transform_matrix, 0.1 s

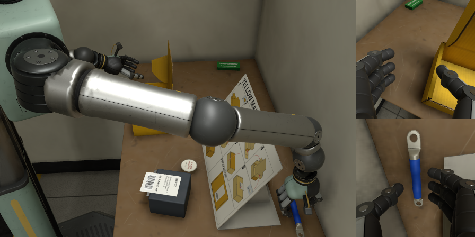R 647 -466 49, 12 2 -99, -90 42 -10, 38, tips 0 -29 145, 23 27 146, 0 27 146, -23 28 147. L 424 325 118, 86 -2 -52, -1 -100 1, 65, tips 0 42 145, 23 -41 147, 0 -40 146, -23 -41 146. Base. Camera 87 -892 942, 30 69 -66, 91 -41 -2
right matrix: -0.411 -0.904 0.116 0.647 -0.909 0.415 0.019 -0.466 -0.065 -0.098 -0.993 0.049; gripper: 0.038; thumb: 0.000 -0.029 0.145; index: 0.023 0.027 0.146; middle: 0.000 0.027 0.146; ring: -0.023 0.028 0.147
left matrix: 0.518 -0.011 0.855 0.424 0.007 -1.000 -0.017 0.325 0.855 0.014 -0.518 0.118; gripper: 0.065; thumb: 0.000 0.042 0.145; index: 0.023 -0.041 0.147; middle: 0.000 -0.040 0.146; ring: -0.023 -0.041 0.146
base: 0.000 0.000 0.000

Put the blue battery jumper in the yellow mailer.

right matrix: -0.413 -0.904 0.112 0.649 -0.909 0.417 0.011 -0.465 -0.057 -0.098 -0.994 0.031; index: 0.023 0.028 0.146; middle: 0.000 0.028 0.146; ring: -0.023 0.027 0.147
left matrix: 0.518 -0.011 0.855 0.423 0.006 -1.000 -0.016 0.324 0.855 0.014 -0.518 0.119; thumb: 0.000 0.043 0.145; index: 0.023 -0.041 0.146; middle: 0.000 -0.041 0.146
